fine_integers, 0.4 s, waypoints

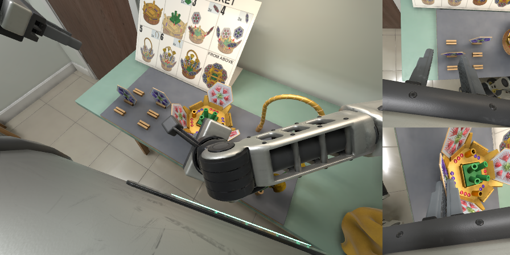R 284 68 118, 51 33 -79, 86 -14 50, 4. L 370 415 257, 52 -24 -82, -42 -91 0, 40. Base. Head 19 60. Camera 103 21 504, 47 16 -87, 32 -95 0
28378,6813,11788,20723,19788,9619,427,37027,41516,25735,28068,-6252,8899,4027,0,0,0,3291,10510

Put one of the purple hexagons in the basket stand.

28735,6735,10955,20731,19802,9594,10,37027,41516,25732,28068,-6251,8898,4027,-24,-1,1,3300,10492
